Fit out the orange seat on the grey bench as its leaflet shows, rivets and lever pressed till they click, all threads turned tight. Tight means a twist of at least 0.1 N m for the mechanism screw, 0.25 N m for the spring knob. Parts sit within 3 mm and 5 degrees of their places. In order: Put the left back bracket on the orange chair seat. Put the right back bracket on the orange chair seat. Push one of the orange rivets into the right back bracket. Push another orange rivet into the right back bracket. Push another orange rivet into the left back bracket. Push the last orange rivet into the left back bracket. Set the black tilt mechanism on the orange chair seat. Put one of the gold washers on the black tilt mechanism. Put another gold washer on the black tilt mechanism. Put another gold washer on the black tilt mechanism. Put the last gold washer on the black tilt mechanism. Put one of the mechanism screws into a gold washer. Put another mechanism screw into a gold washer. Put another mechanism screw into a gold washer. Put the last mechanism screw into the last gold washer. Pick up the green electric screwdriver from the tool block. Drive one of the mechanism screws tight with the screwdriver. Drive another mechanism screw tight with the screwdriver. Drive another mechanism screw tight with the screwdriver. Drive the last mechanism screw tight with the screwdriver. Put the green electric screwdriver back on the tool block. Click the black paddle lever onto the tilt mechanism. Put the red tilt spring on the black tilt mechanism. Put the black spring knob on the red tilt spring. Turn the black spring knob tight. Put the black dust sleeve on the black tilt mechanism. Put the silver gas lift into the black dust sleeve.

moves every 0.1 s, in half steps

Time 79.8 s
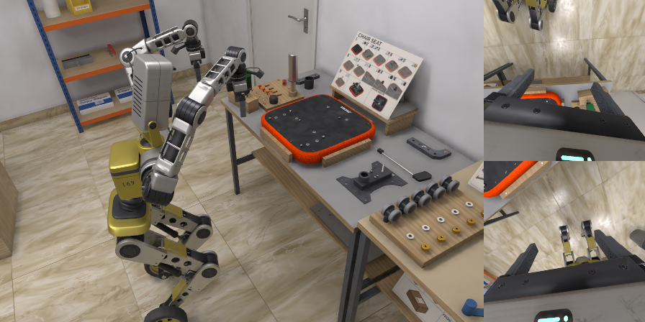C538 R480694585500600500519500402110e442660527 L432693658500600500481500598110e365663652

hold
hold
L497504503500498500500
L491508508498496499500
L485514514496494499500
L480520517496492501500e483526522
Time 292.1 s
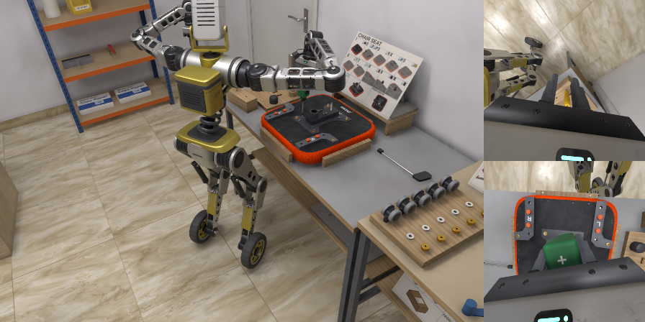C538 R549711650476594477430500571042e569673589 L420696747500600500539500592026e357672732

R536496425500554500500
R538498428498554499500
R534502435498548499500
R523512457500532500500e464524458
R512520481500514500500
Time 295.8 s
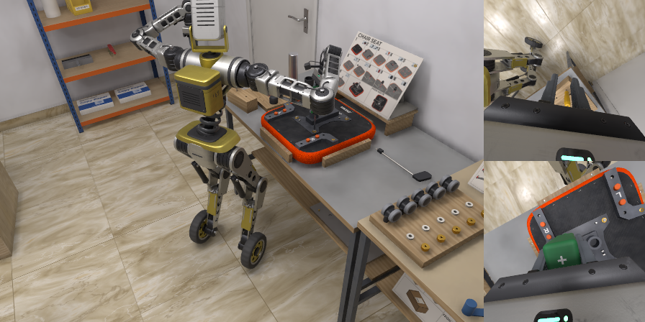C538 R559717630467594491474500597042e556681567 L420696747500600500539500592026e357673732

R500510500
hold
hold
hold
hold
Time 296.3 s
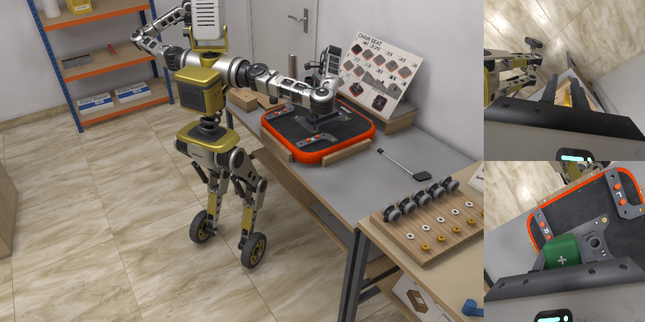C538 R559718630467594491474500597042e556681567 L420696747500600500539500592026e357673732

hold
R500510500
hold
hold
hold
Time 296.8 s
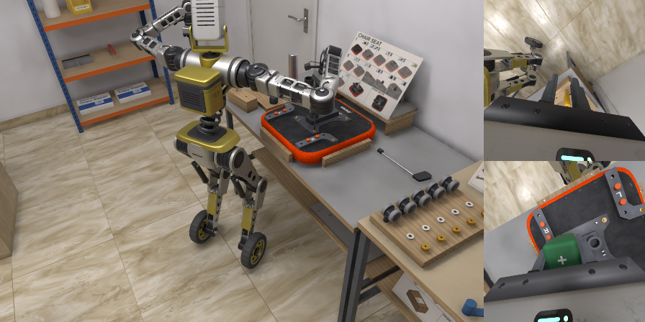C538 R559718630467594491474500597042e556681567 L420696747500600500539500592026e357673732

hold
hold
R500508500
hold
hold
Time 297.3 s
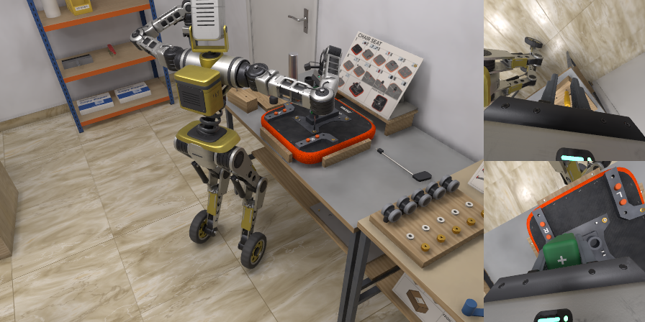C538 R559718630467594491474500597042e556681567 L420696747500600500539500592026e357673732

hold
hold
hold
hold
hold
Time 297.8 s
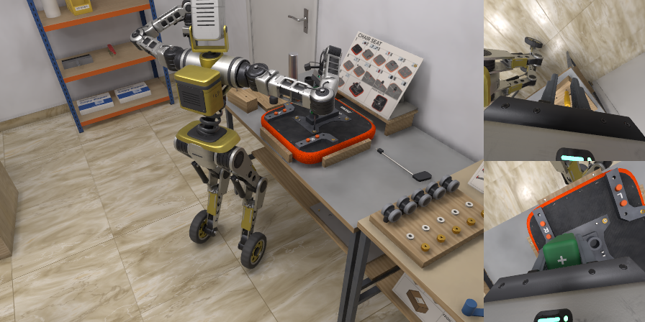C538 R559718630467594491472500596042e556681567 L420696747500600500539500592026e357673732

hold
hold
R502506501
hold
hold
R500504500
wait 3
R500504500500502500500
R500502500500500500500
R500486500
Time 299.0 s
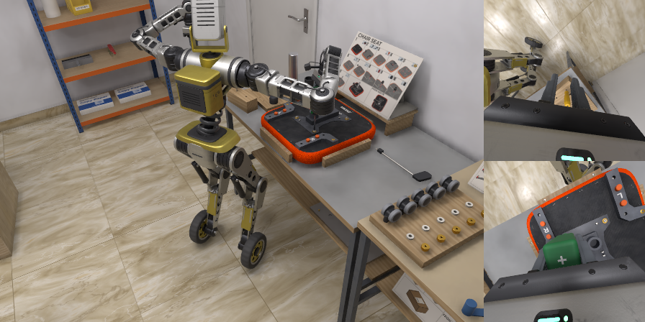C538 R559718630467594491472500596042e556681567 L420696747500600500539500592026e357673732

R503466503
R512444524
R519444543
R517462536
R508482517
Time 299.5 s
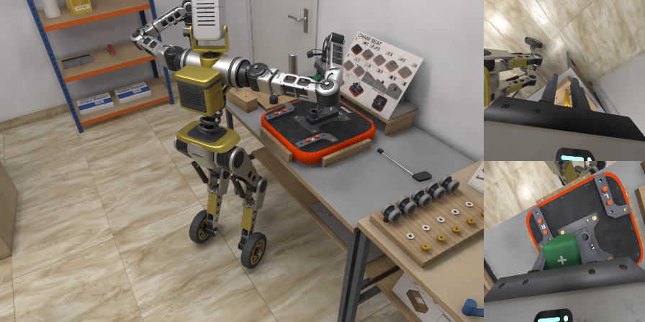C538 R562707636467594491473500596042e562677575 L420696747500600500539500592026e357672732

R504492507
R505492510
R505492512
R504494509
R504494509
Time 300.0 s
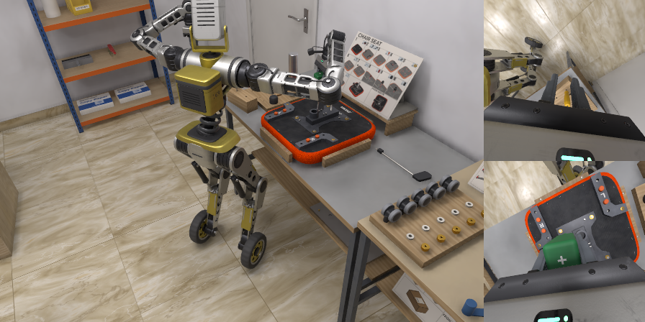C538 R563705639467594491473500596042e564676578 L420696747500600500539500592026e357673732

R505494512
R505494512502500501500
R503492511
R504490509
R506490508
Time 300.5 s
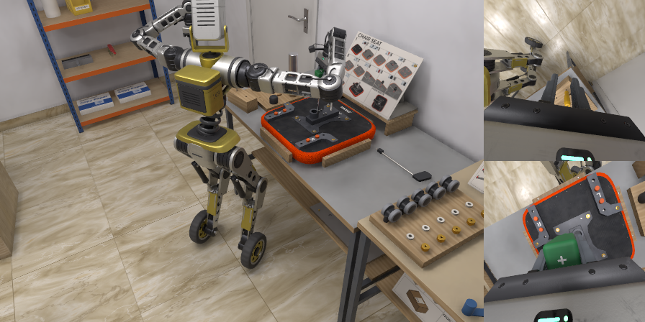C538 R565704642467594491473499596042e565675580 L420696747500600500539500592026e357673732

R506492508e505492510
R505492510e505492512
R507492512499500498500
R518490537
R532488568500500500500e519446558 Le501500498
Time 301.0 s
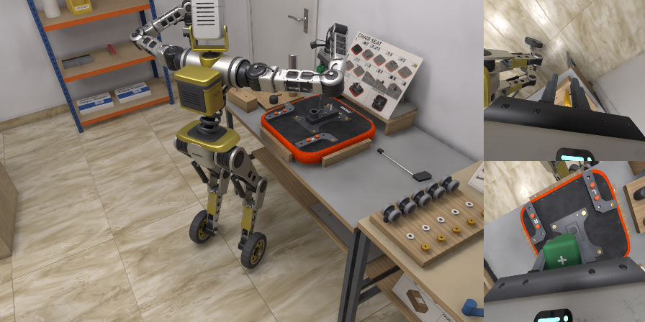C538 R568702649468594491473500596042e568673585 L420696747500600500539500592026e357672731

R540492585e518432572
R548492593e516432586
R544496590
R540500585
R542500585
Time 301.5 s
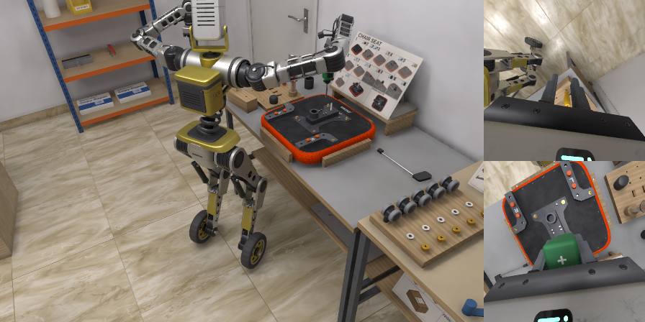C538 R579701672467594491473500596042e572659608 L420696747500600500539500592026e357673732

R540502585
R528530560
R514560531
R505564510
R501548502
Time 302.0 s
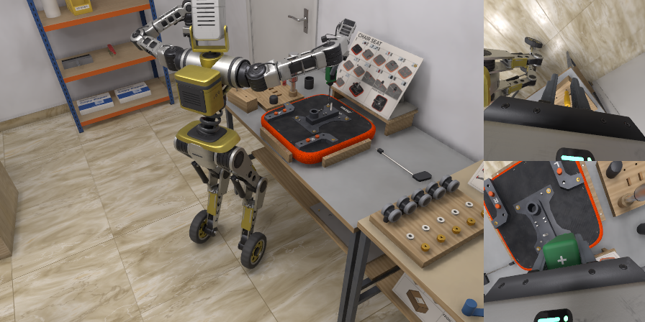C538 R585712684467594491473500596042e572661623 L420696747500600500539500592026e357673732

R500524500
hold
hold
R498498499
hold
R500498500
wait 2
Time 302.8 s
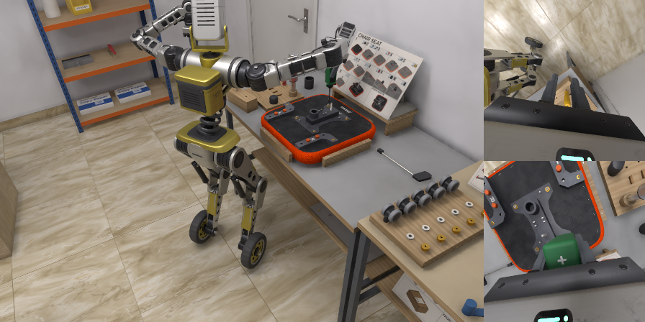C538 R585714684468594491473500596042e573662623 L420696747500600500539500592026e357673732

R498504499
R498508501
R499510502
R500508500
R500508500
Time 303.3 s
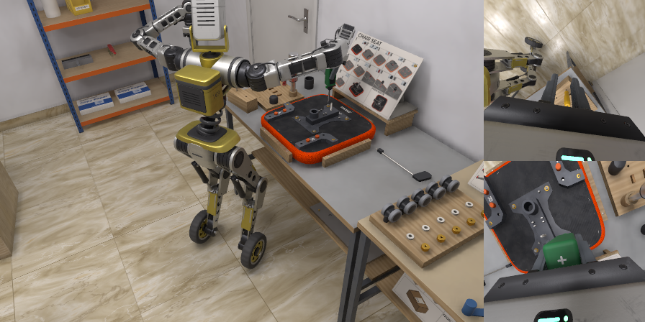C538 R584717684467594491473500596042e573663623 L420696747500600500539500592026e357673732

R500508500
R500510500
hold
hold
hold
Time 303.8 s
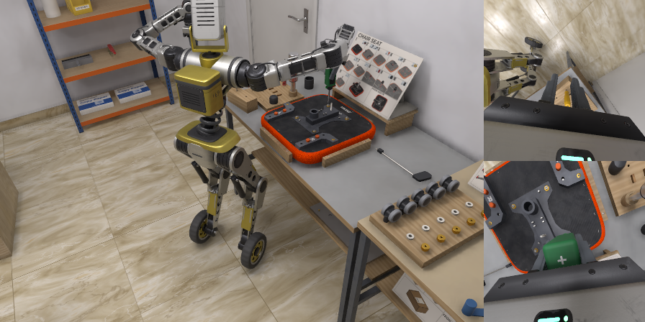C538 R584717684468594491473500596042e573663623 L420696747500600500539500592026e357673732

R500510500
hold
hold
hold
hold
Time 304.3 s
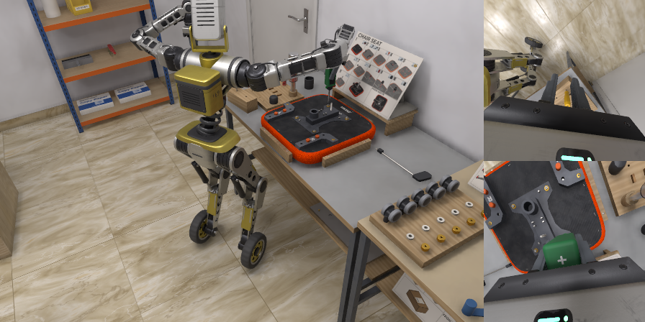C538 R584717684468594491473500596042e573663623 L420696747500600500539500592026e357673732

hold
R500510500
hold
hold
hold
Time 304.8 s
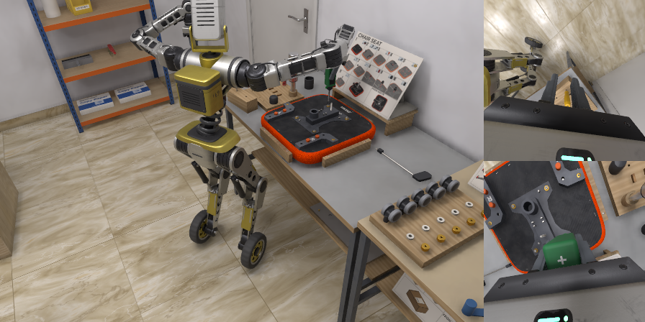C538 R584717684468594491473500596042e573663623 L420696747500600500539500592026e357673732

R500510500
hold
hold
hold
R501510498
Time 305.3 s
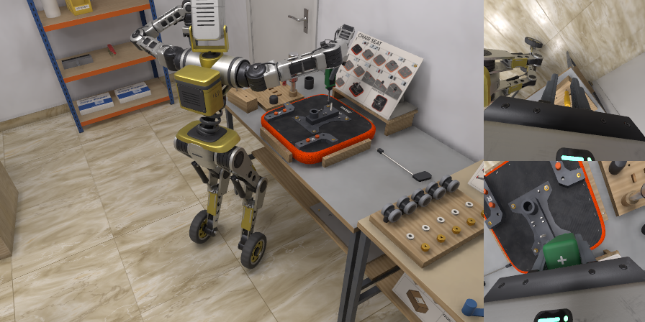C538 R584717684468594491473500596042e573663623 L420696747500600500539500592026e357673732

hold
R502510501
Re498496499
R500510500
hold
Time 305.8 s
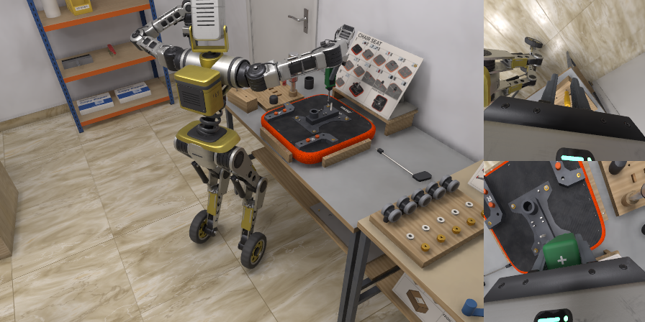C538 R584717684468594491473500596042e573662623 L420696747500600500539500592026e357673732

hold
hold
hold
R500510500
hold
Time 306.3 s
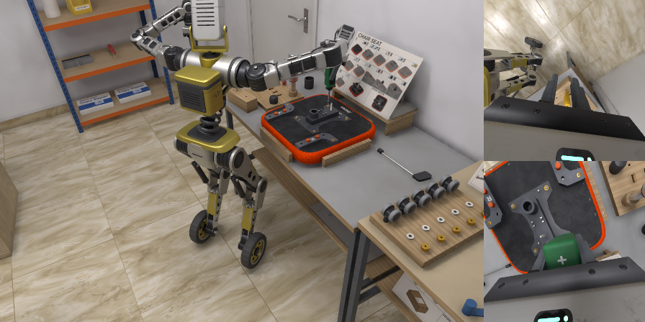C538 R584718684468594491473500596042e573662623 L420696747500600500539500592026e357673732

hold
hold
R502510499
hold
R500510500
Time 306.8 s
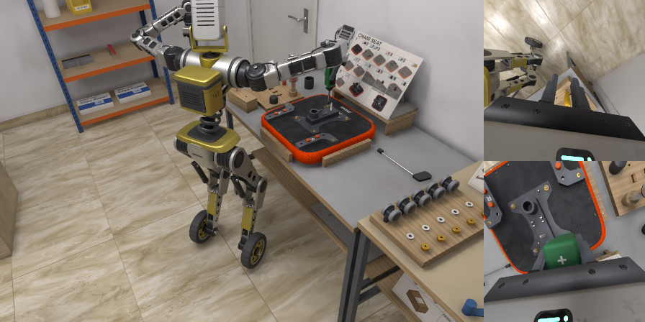C538 R584718684468594491473500596042e573662623 L420696747500600500539500592026e357673732

R500510500
hold
hold
hold
hold
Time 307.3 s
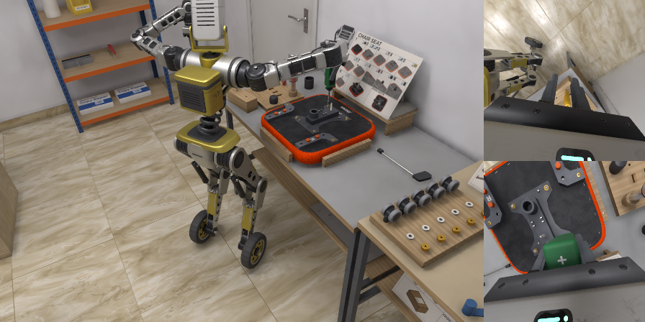C538 R584718684468594491473500596042e573663623 L420696747500600500539500592026e357673732

hold
hold
hold
R500506500
hold
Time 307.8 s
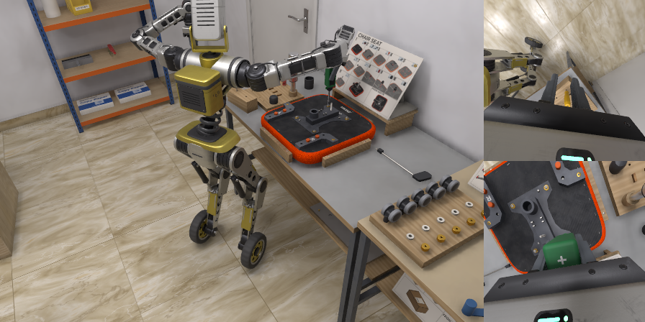C538 R584718684468594491473500596042e573663623 L420696747500600500539500592026e357673732

hold
hold
hold
hold
hold
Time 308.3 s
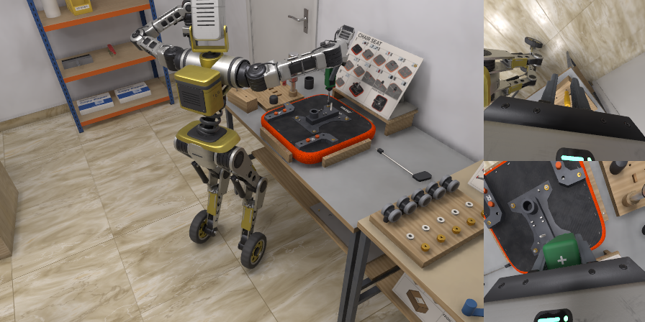C538 R584718684468594490472500596042e573663623 L420696747500600500539500592026e357673732

hold
hold
hold
hold
hold
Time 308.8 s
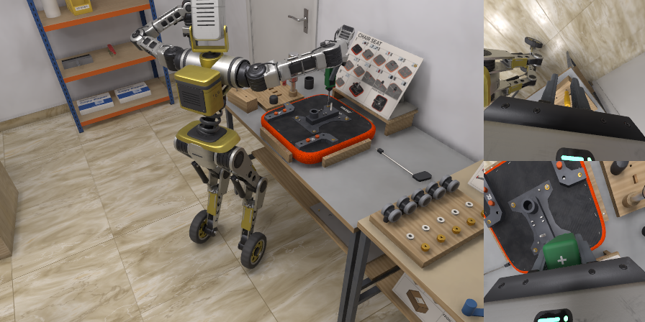C538 R584718684468594490471500596042e573662623 L420696747500600500539500592026e357673732

hold
hold
hold
hold
R502504501500502500500
R502502499502500501500
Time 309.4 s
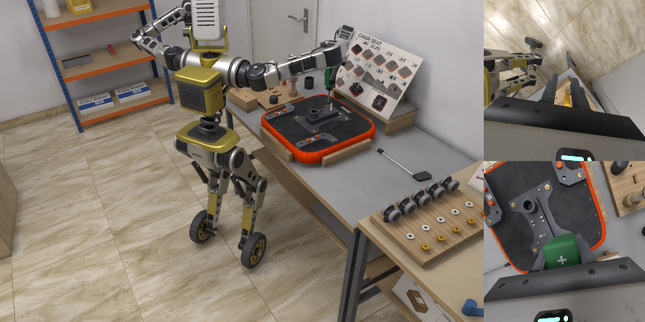C538 R584718684468594490470500596042e573662624 L420696747500600500539500592026e357673732

R501484498
R504464493
R518452466
R534462433
R544488413
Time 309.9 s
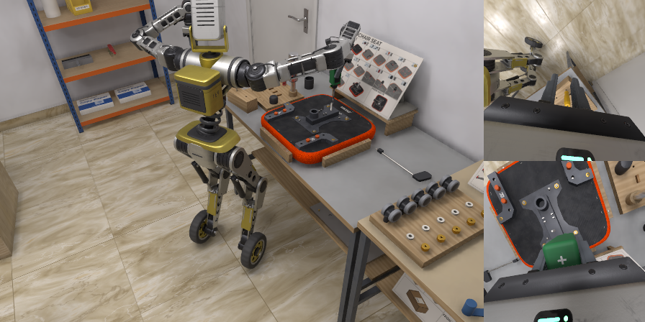C538 R590711674468594491471499596042e573661617 L420696747500600500539500592026e357673732

R548498408
R548496408
R544498413
R533512439
R518522466
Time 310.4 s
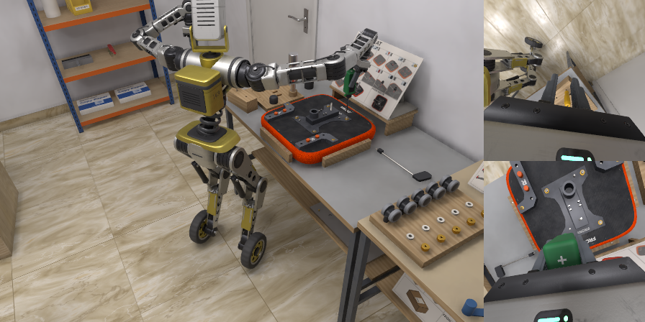C538 R601713653468594491471499596042e572665603 L420696747500600500539500592026e357673732

R506516487
hold
R500498500
hold
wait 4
R498504501
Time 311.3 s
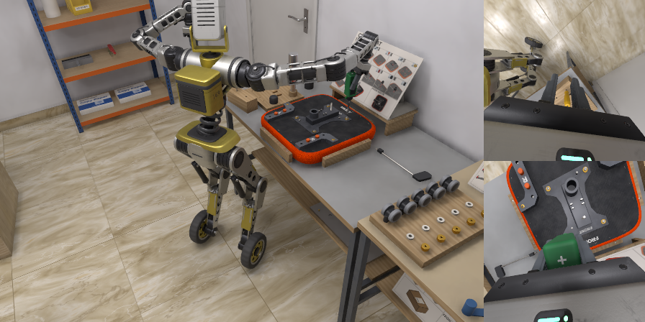C538 R601714652468594491471499596042e572666602 L420696747500600500539500592026e357673732

R496508501
R498510499
R500510500
R500510500
R500510500
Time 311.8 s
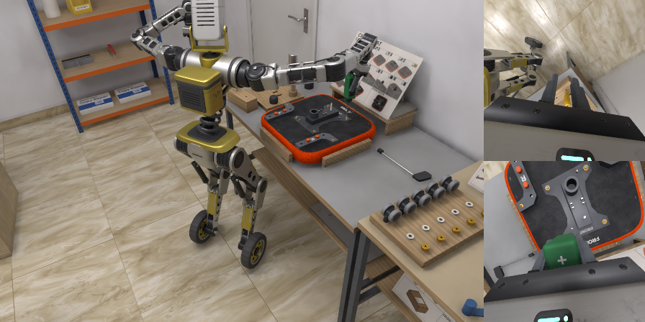C538 R601717652468594491471500596042e572667601 L420696747500600500539500592026e357673732

R500510500
R500510500499500502500
hold
hold
R501512498
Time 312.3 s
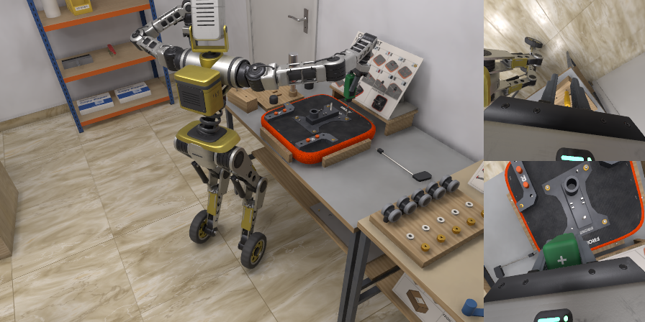C538 R601717652468594490471500596042e572667602 L420696747500600500539500592026e357673732

hold
hold
hold
hold
hold
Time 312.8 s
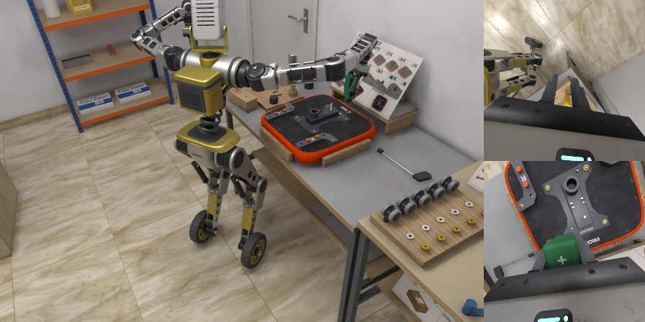C538 R601717652468594490471500596042e572667602 L420696747500600500539500592026e357673732

hold
hold
R500510500
hold
hold
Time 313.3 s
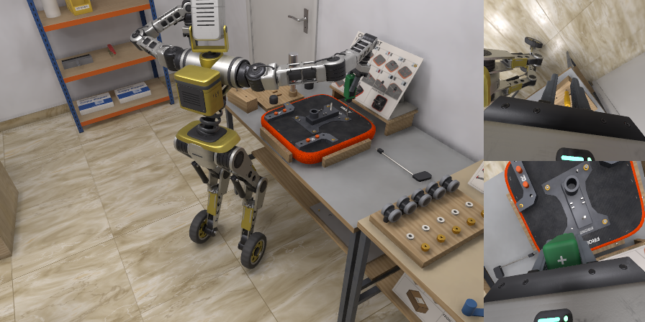C538 R601717652468594490471500596042e572667602 L420696747500600500539500592026e357673732

R498510499
hold
R501510498
R501510498
hold
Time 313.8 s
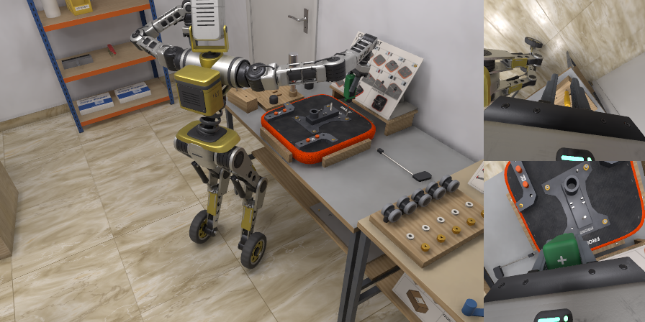C538 R601717652468594490471500596042e572667602 L420696747500600500539500592026e357673732

hold
R500512500
hold
hold
hold
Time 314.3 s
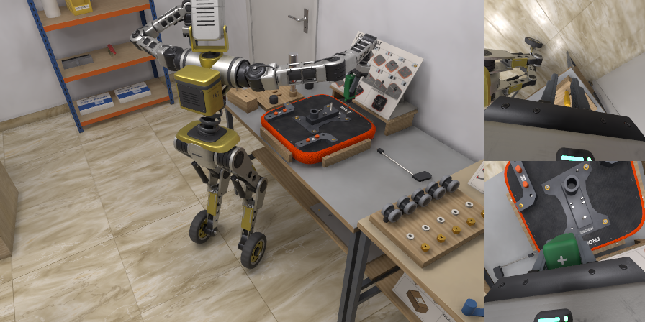C538 R601717652468594490471500596042e572667602 L420696747500600500539500592026e357673732

hold
hold
hold
hold
hold
